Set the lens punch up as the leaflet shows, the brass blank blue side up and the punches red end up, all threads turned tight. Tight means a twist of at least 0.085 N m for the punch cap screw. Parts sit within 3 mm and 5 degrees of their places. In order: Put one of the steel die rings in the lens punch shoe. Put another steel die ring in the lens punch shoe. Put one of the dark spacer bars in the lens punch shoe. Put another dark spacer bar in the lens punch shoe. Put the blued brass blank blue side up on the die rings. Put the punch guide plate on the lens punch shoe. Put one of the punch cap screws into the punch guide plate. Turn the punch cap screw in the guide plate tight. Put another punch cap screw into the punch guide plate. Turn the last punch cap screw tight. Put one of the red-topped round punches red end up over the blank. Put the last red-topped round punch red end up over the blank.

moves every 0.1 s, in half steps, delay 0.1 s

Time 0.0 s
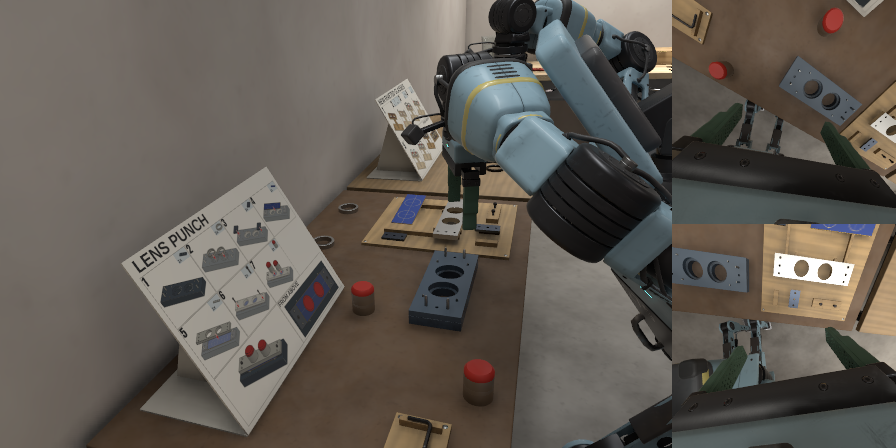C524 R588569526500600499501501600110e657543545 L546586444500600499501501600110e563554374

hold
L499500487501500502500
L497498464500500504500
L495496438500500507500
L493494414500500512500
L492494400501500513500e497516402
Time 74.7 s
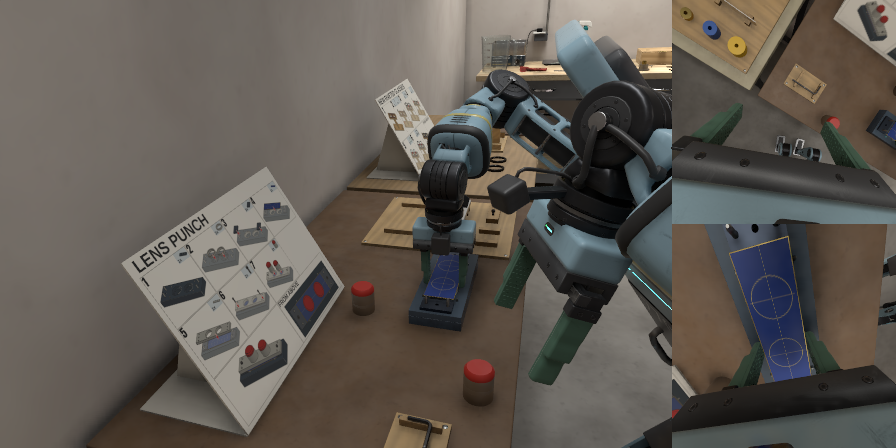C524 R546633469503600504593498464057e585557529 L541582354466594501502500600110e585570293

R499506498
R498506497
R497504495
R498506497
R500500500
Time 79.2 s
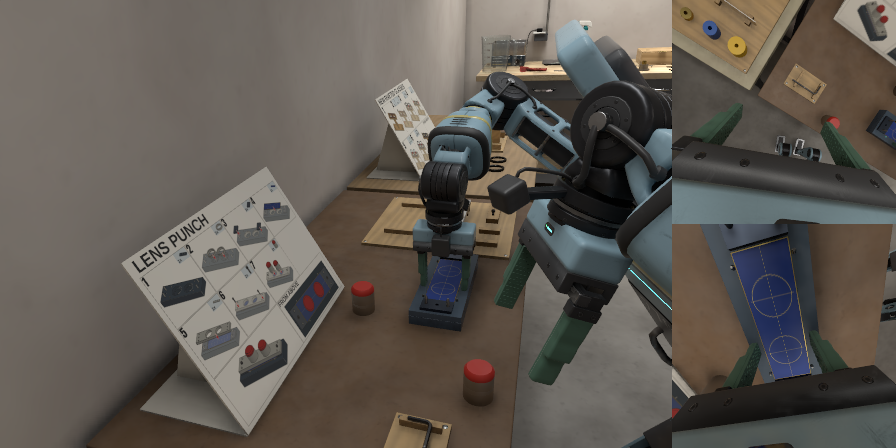C524 R545634468502600501593499464068e585558530 L541582354466594501502500600110e585570293

R511452531500482500500e520534546
R519460563500466500500e530562570
R522478587499454498500e541580580
R524494595499448498486e548588576
R525502597500448500500e554588568
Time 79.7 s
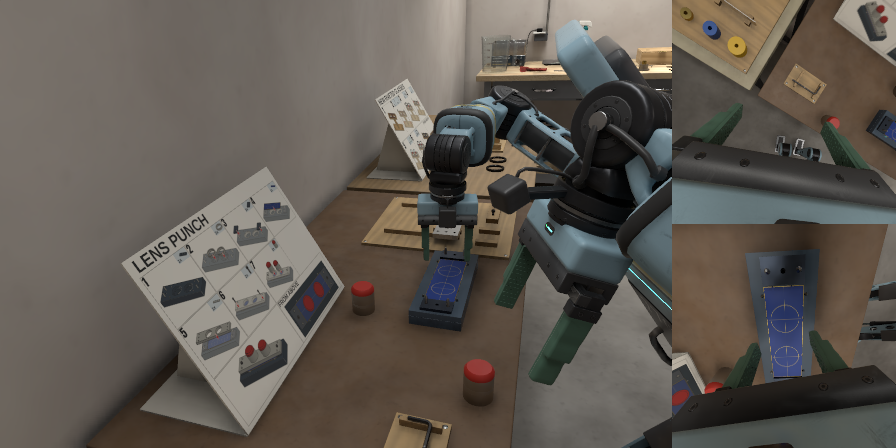C524 R549623480501600500599499486068e592569544 L541582354466594501502500600110e585570293

R526502599500448500500e562578556
R527500600502448499500
R526500599502448499500
R526500599500446500500
R526502599500446500500
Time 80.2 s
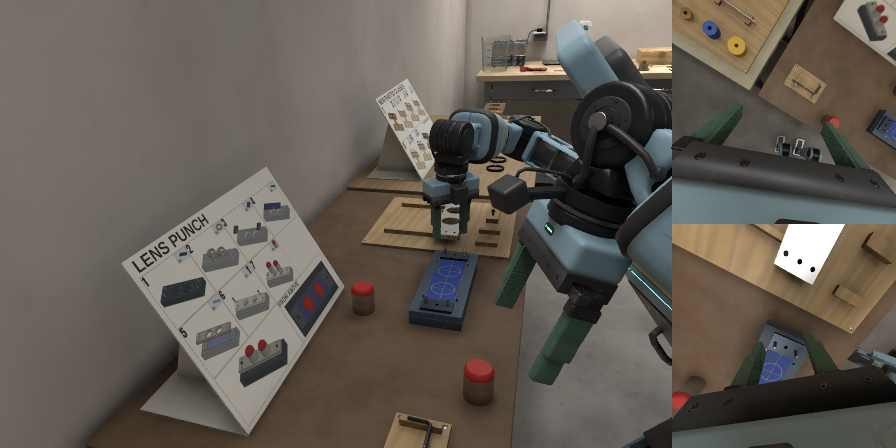C524 R556623508501600500594499535054e610588559 L541582354466594501502500600110e585570293

R526502599502446499500
R524500600502446499500
R524500600500448500500
R526502599500448500500
R524510595502446499500
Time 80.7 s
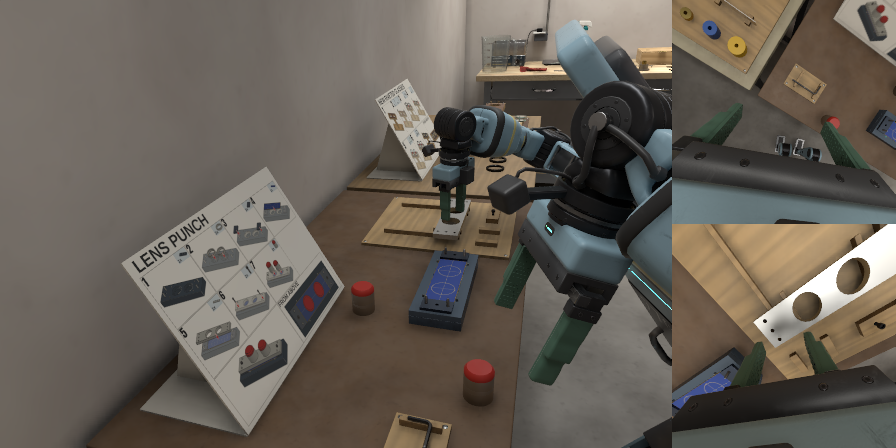C524 R563623535500600500565500576054e629598563 L541582354466594501502500600110e585570293

R521518583502450499500
R514530555502470499500
R504536523500490500500
R501524506
R500508500
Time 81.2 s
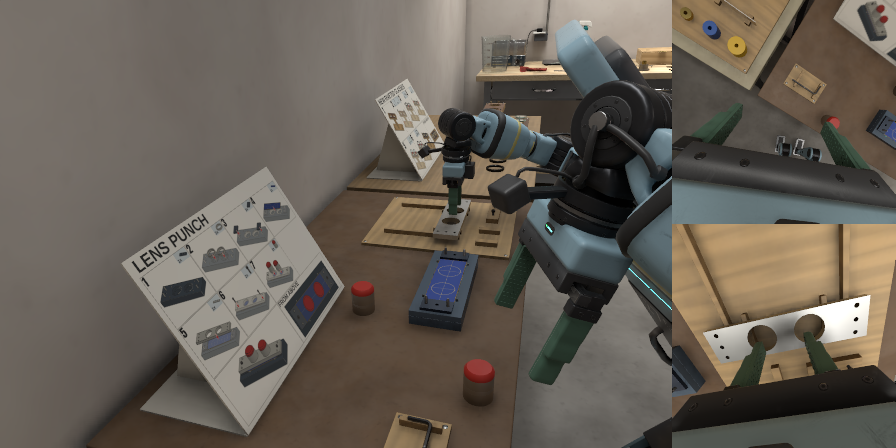C524 R567629553500600499536500593054e639603564 L541582354466594501502500600110e585570293

hold
hold
hold
R498502501
R497506502
R497508502
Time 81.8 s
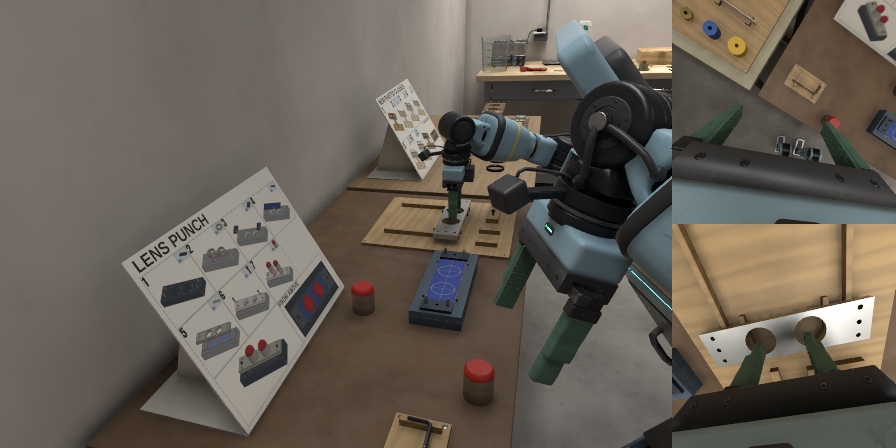C524 R567631553500600500536500593054e639603564 L541582354466594501502500600110e585570293

R497508502500502500500
R499510503
R498510501
R500510500
R500510500
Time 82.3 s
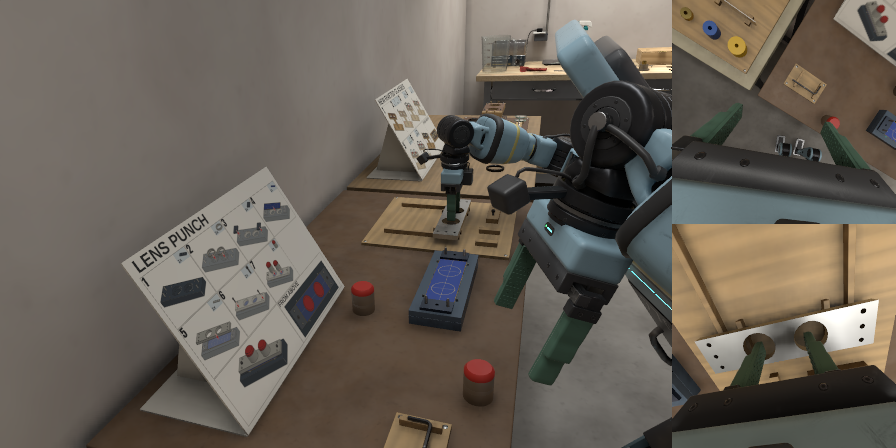C524 R567633554500600500536500593054e639603564 L541582354466594501502500600110e585570293

R500510500
R500508500
R500506500
R500504500
hold
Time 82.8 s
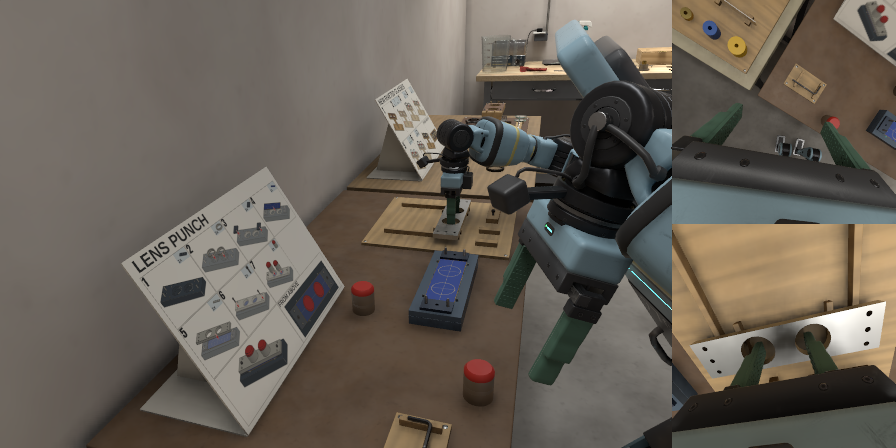C524 R567635554500600500536500593054e640604563 L541582354466594501502500600110e585570293

hold
hold
R500500500500500500460
R500500500500500500460
R500500500500500500460
R500500500500500500466
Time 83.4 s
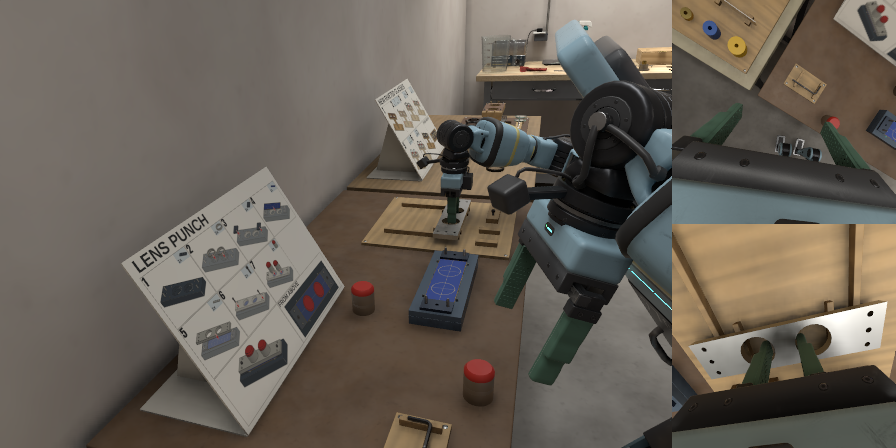C524 R567636554500600500536500593028e640604563 L541582354466594501502500600110e585570293

hold
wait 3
R499474498
R499450494
R492434467
R484432438
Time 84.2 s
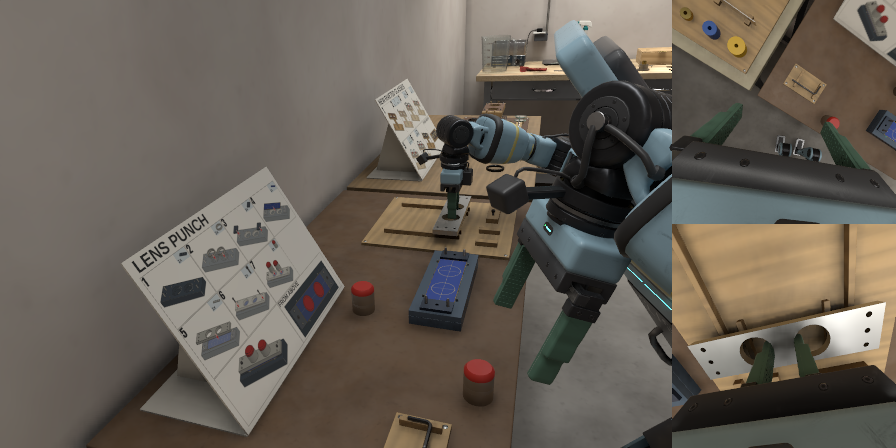C524 R567631554500600499536501593027e638603564 L541582354466594501502500600110e585570293

R478452413
R475478399
R474492394
R476490393
R476490393
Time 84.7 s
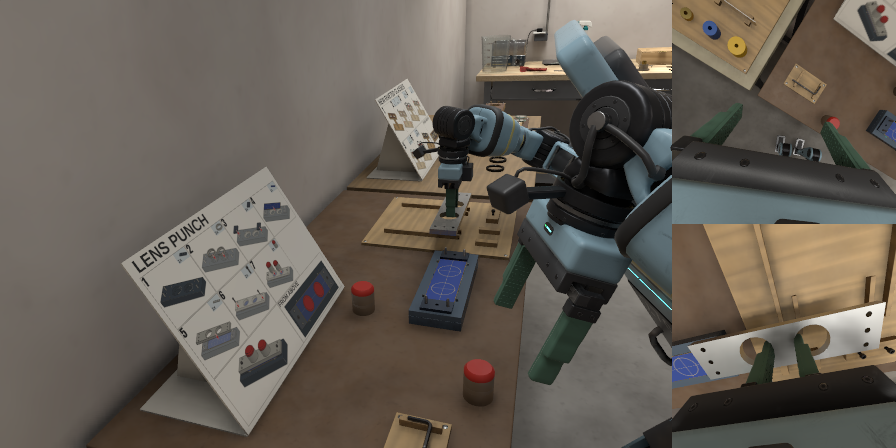C524 R561623531500600500537500593027e625597563 L541582354466594501502500600110e585570293

R473492393e424466478
R473492393497500499500e425466475
R475490392e421468468
R475492392e414468458
R474492394e415470451
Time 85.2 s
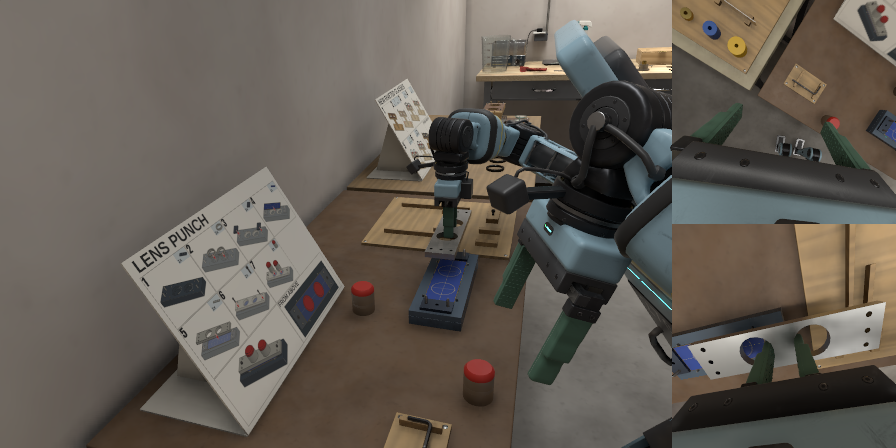C524 R554622502501600499537500593027e604589556 L541582354466594501502500600110e585570294

R474494394e419470446
R477498402e428474445
R483508429e448490459
R491520461e472498477
R495514484
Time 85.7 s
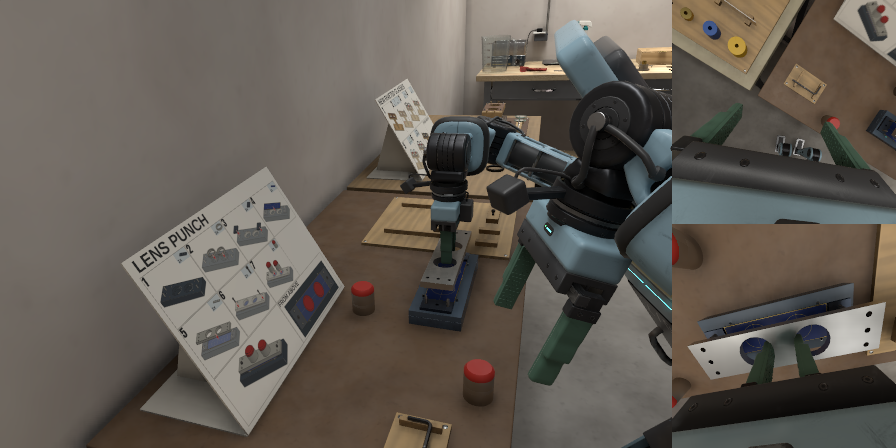C524 R548623476501600499537500593027e584583543 L541582354466594501502500600110e585570293

R498500497
hold
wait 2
R500494500
R498498501
R499500503
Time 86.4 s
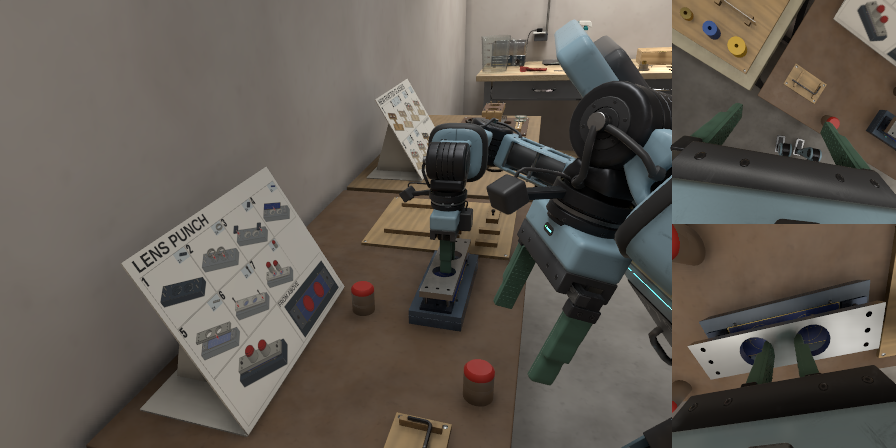C524 R548626474501600499537501593027e583583542 L541582354466594501502500600110e585570293

R499500503
R499500503
R500502500
R500504500
R500506500
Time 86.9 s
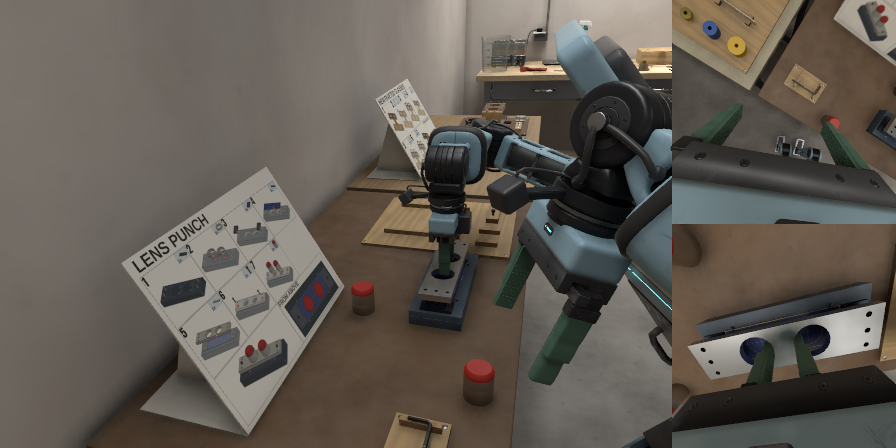C524 R547628474501600499537501593027e583584543 L541582354466594501502500600110e585570293

R500506500
R500506500
R500506500
R500506500
R500502500
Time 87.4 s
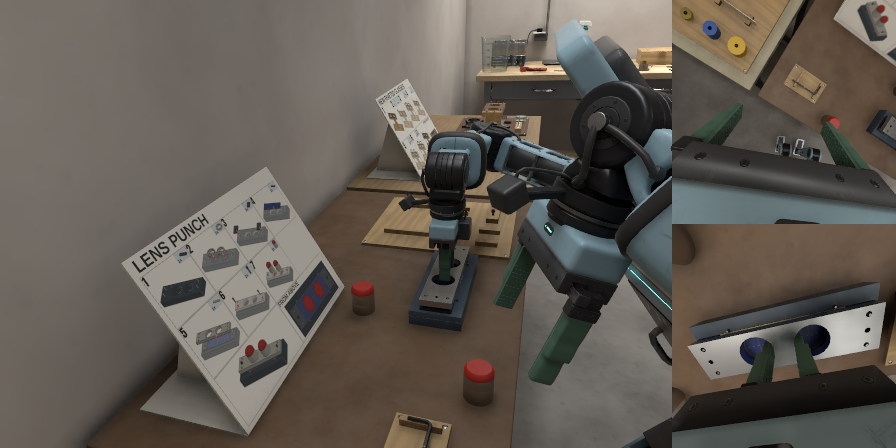C524 R547631474501600499536501593027e583586543 L541582354466594501502500600110e585570293

hold
hold
R500494500500500500500
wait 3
R500500500500500500517
hold
hold
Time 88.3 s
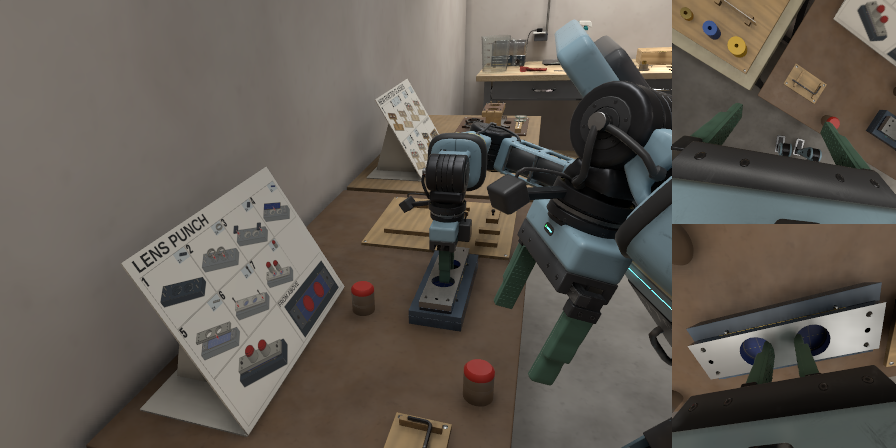C524 R547632474501600500536500593028e582586543 L541582354466594501502500600110e585570293

hold
hold
hold
R502480503
R508462514
R525462541
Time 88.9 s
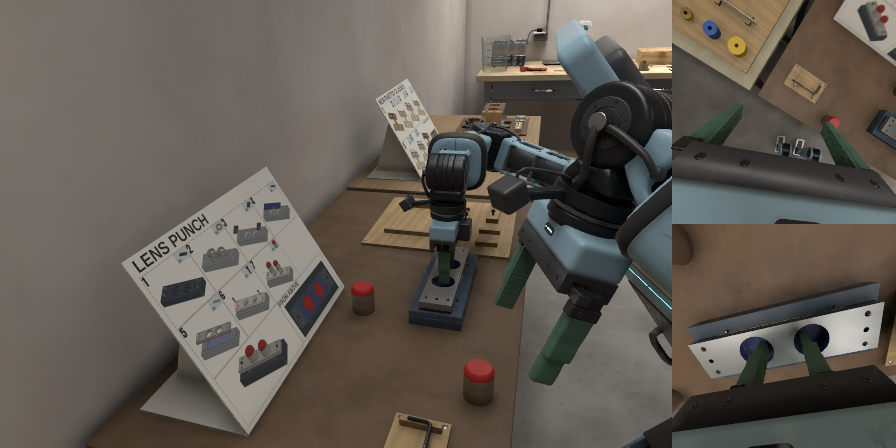C524 R547630475501600500536500593044e583585543 L541582354466594501502500600110e585570293

R541474569
R548486585
R552496590499500498486
R553500589
R553500589
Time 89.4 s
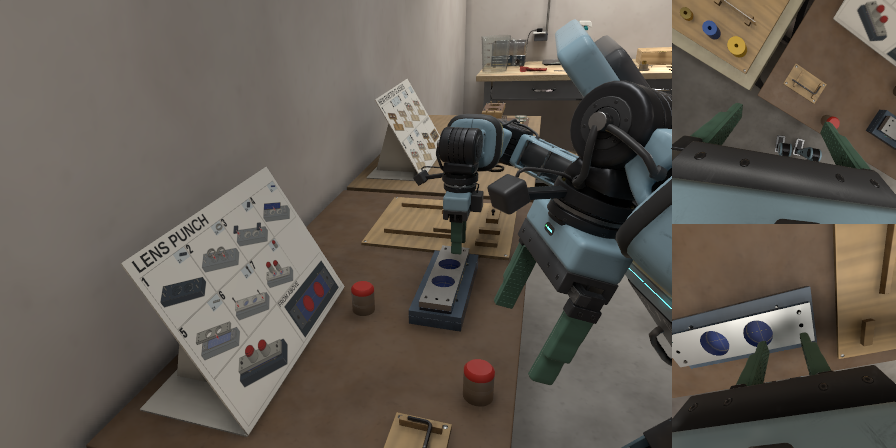C524 R558624493501600499536501593039e601589555 L541582354466594501502500600110e585570293

R552500590
R552500590
R552500590
R552500590
R553500592
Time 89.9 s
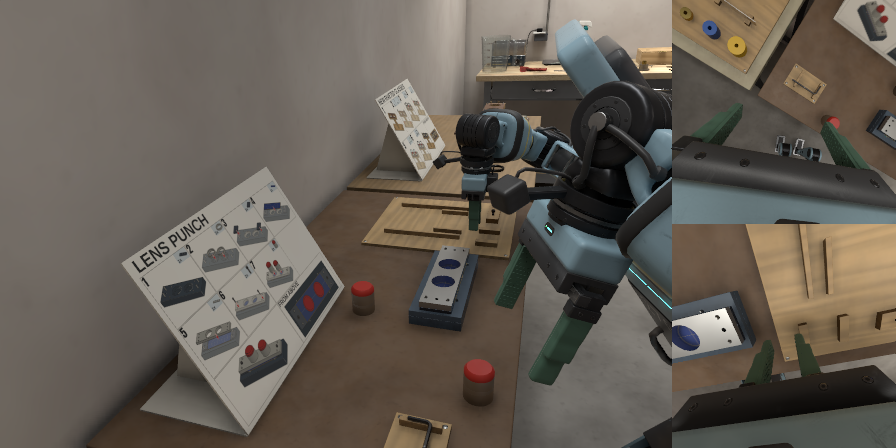C524 R572624518501600499536501593030e628598563 L541582354466594501502500600110e585570293

R553500592503500501500
R553500592e590518491 Le500500500
R553502592e589504484
R551506589e585490479
R547512579e577478477
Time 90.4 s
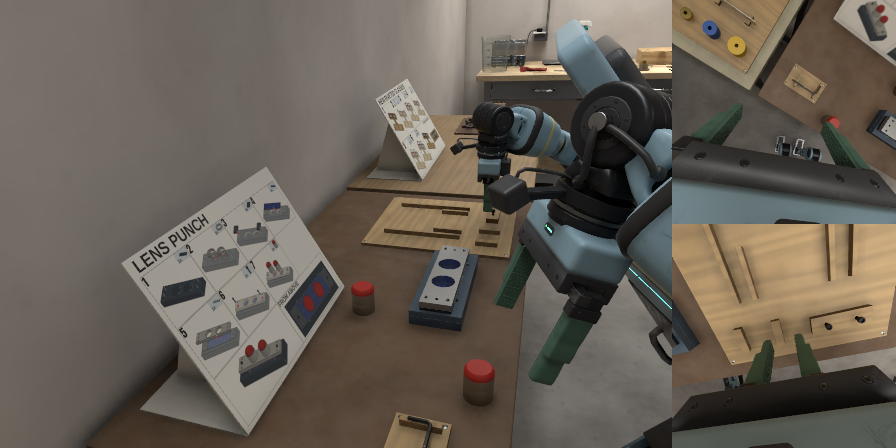C524 R587624544500600499536501593030e654604562 L541582354466594501502500600110e586570293

R532524553e558474480
R516530527e537476485
R504522511e516486492
hold
hold
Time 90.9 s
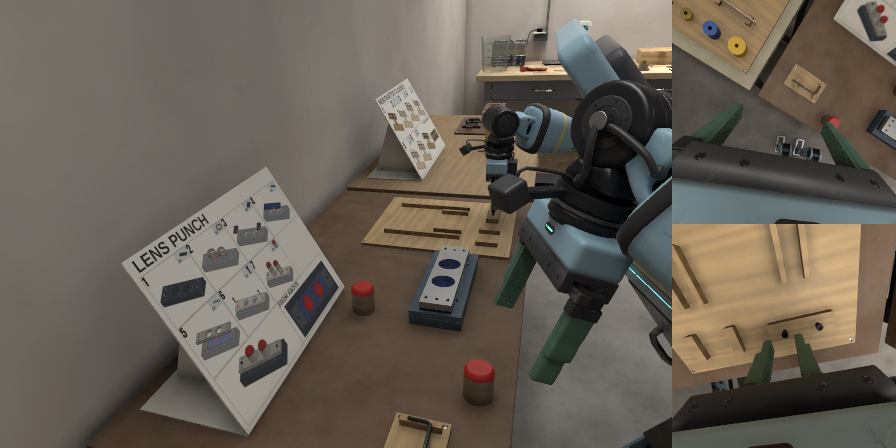C524 R594630556500600500536500593030e668598557 L541582354466594501502500600110e585570293

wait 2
R498502501
R497506502e502492499
R496508505e503486498
R496508505e503486498
R498508504e499488498
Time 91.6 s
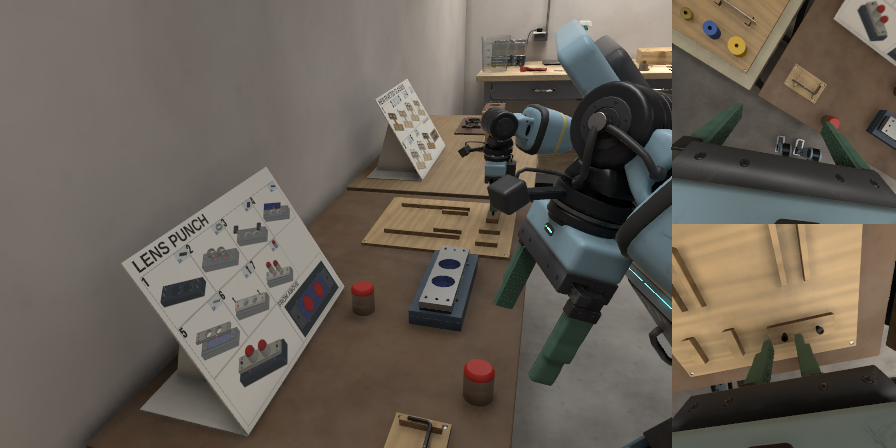C524 R594631557500600500536500593030e668596557 L541582354466594501502500600110e585570293

R498508501e503490498
R500510500e507486496
R500510500e507486496
R500506500e505488497
Re502496499
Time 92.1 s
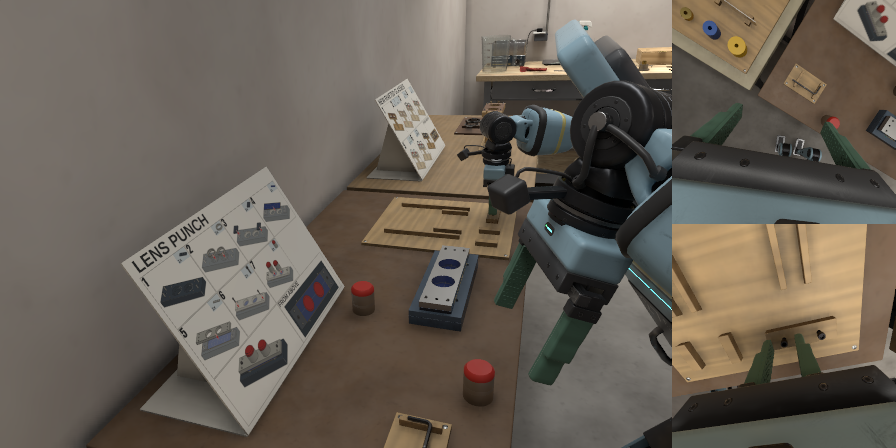C524 R593633557500600500536500593030e669593556 L541582354466594501502500600110e585570293

hold
hold
hold
R500502500500500500470
hold
hold
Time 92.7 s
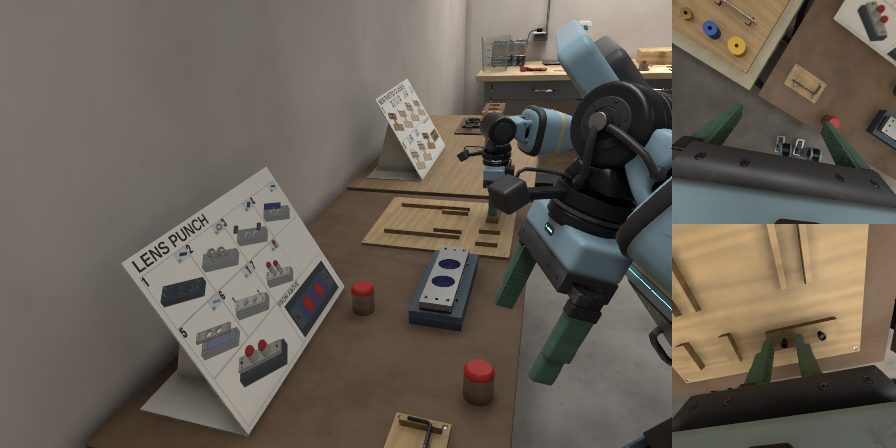C524 R593634557500600500536500593030e669592556 L541582354466594501502500600110e585570293

hold
hold
hold
hold
hold
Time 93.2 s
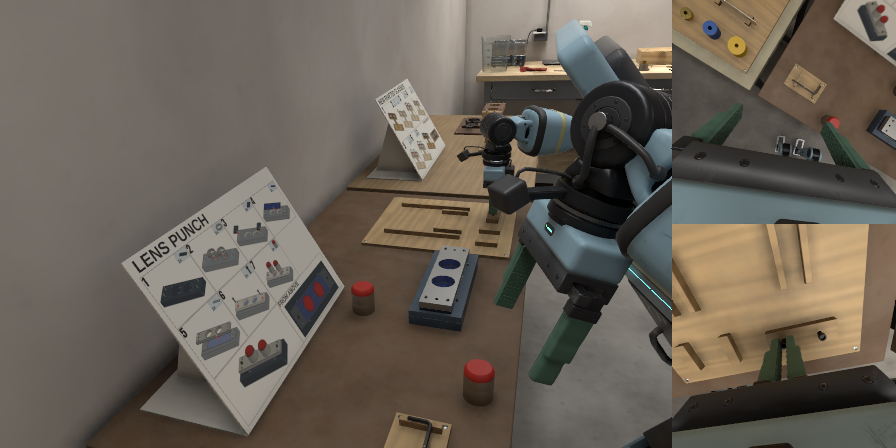C524 R593634557500600500536500593008e669592556 L541582354466594501502500600110e585570293

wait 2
R500476500
R499450498
R492432486500492500500
R483428471500482500500
R468450442500464500500
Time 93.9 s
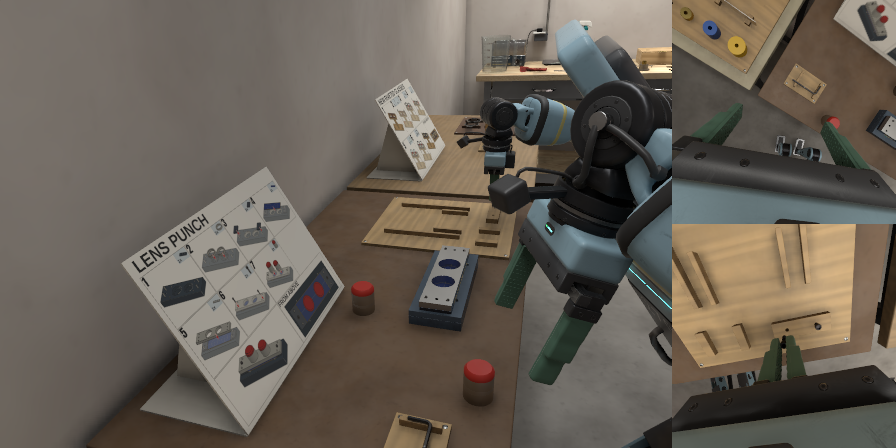C524 R592622555500600500532500595008e667592557 L541582354466594501502500600110e585570293

R457480416499448498500
R452496408499442498500
R451498406498440501500
R454498407498442501500
R453500409498444501500
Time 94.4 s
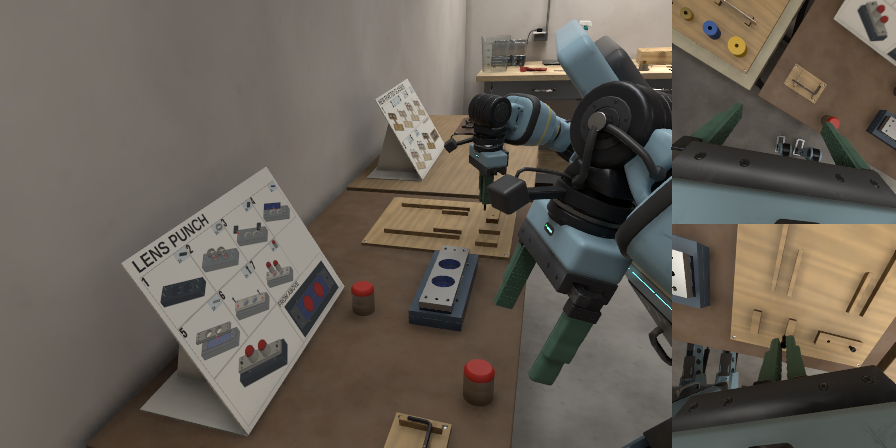C524 R580617532500600500483500598008e647594563 L541582354466594501502500600110e585570293

R459500424498452501500
R469500440500462500500e422508495 Le500502500
R475500447500468500500
R469498437498460501500
R460500421499452498500
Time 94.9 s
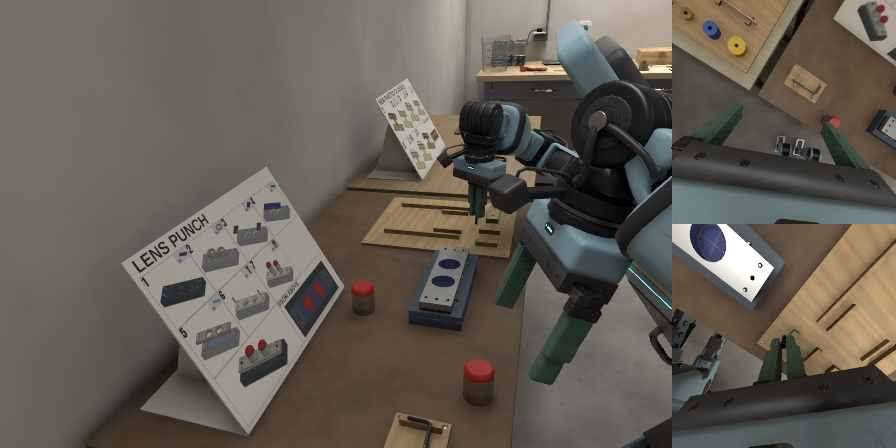C524 R571617514500600500445500583008e622598562 L541582354466594501502500600110e585570293

R454500411500446500500e394492467
R451500406498442501500e399476460
R454498407498442501500e413466456 Le500502500
R455498408498442501500e421458449
R453498409498442501500e428452445
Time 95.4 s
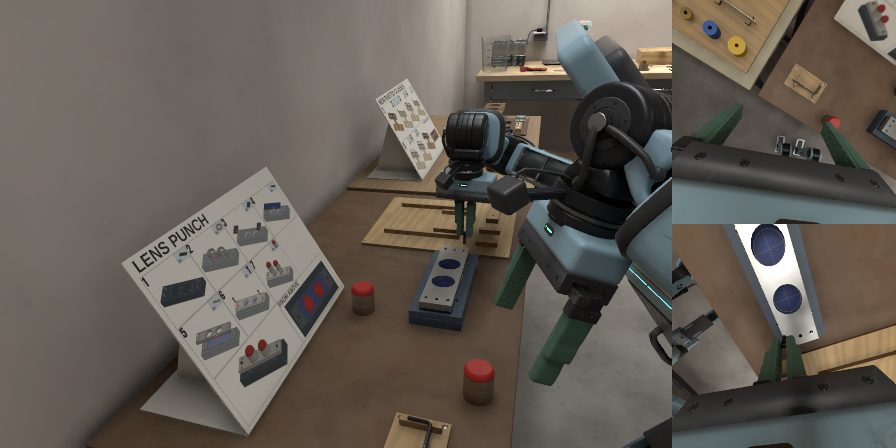C524 R559617489501600499410501544008e595594553 L541582354466594501502500600110e585570293

R451500410498442501500e433456442
R450500409499442503500e431470434
R452500408499442503500e428486426
R453500409498442501500e439478425
R454502411498440501500e448476424
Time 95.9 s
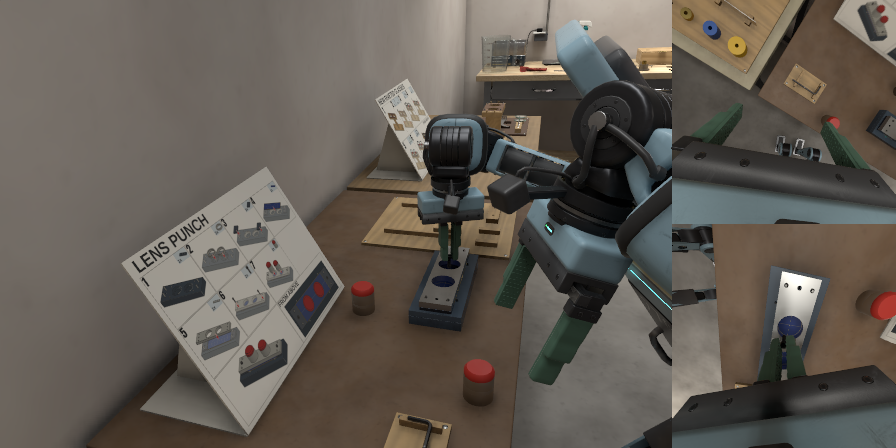C524 R546617464501600499401501489008e575584535 L541582354466594501502500600110e585570293

R461510428499450503500e457494435
R475522454498472501500e472510461
R488526479498490501500e487510482
R496514493
hold
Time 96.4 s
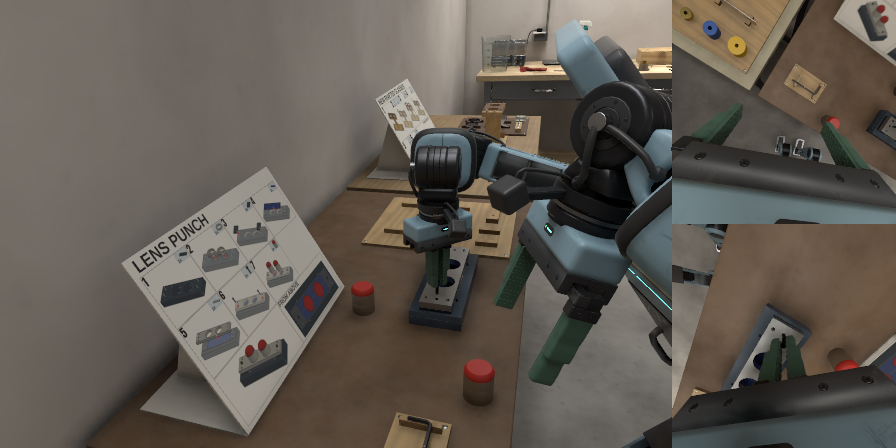C524 R539621450501600499408500460008e565583521 L541582354466594501502500600110e585570293

R500500500500500500500
hold
hold
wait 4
R501500502
R500502504
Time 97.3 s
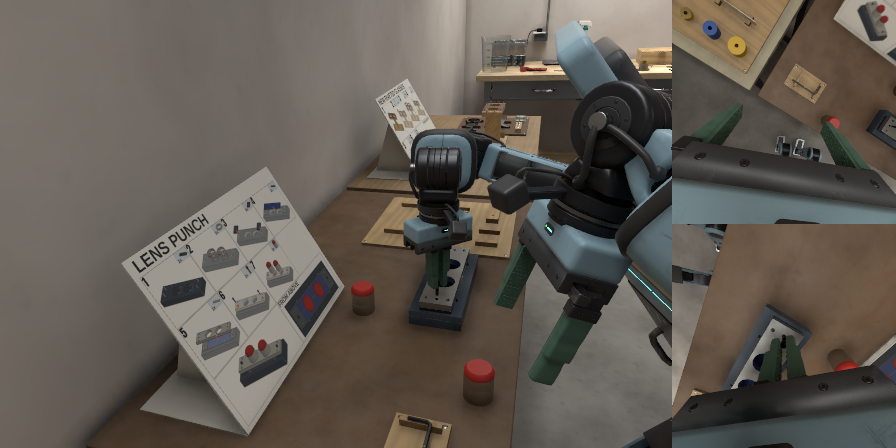C524 R539621450500600499408500460008e565583521 L541582354466594501502500600110e585570294

R500506504502500499500
R500506504
R499506503
R499506503
R500506500
